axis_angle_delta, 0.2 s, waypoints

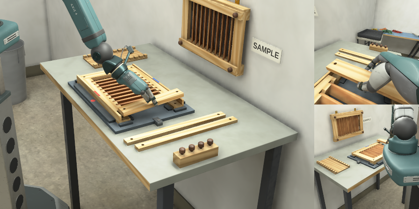R -24 -663 58, 39 -42 -82, -74 -67 -1, 26, tips 14 18 124, 15 73 125, 6 45 62. Base. Camera -1390 -968 763, 87 18 -46, 21 -98 1

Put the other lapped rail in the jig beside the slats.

position: -0.1 0.2 -1.3; rotation: -0.97 0.24 -0.04 0.1; gripper: 1.1; thumb: 0.1 1.1 -0.2; index: 0.1 -1.1 -0.2; middle: 0.0 0.0 0.0
base: 0.0 0.0 0.0
